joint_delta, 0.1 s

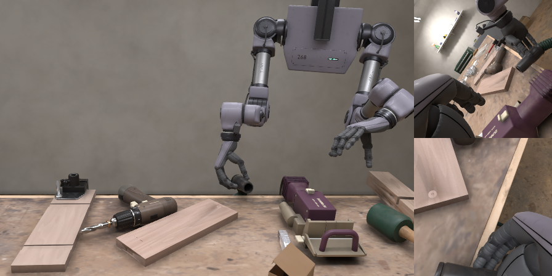R joints 23 -1 82 2 -92 85, 570 -232 46, 11 64 -76, 22 -76 -61, 29, tips 2 20 123, 22 60 124, 5 68 126, -13 73 122, -34 76 109. L joints 23 -9 102 34 -87 -65, 586 90 176, 39 -16 -91, -28 92 -28, 96, tips 15 12 123, 26 -105 124, 5 -106 125, -16 -106 122, -40 -102 103. Torso joints 590. Base. Camera 1658 -129 511, -94 -19 -28, -21 98 6

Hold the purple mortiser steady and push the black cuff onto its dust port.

R530468448467499508485t522563463i498472485m500480492r501490497l500495500 L558491377493561469500 B500500500
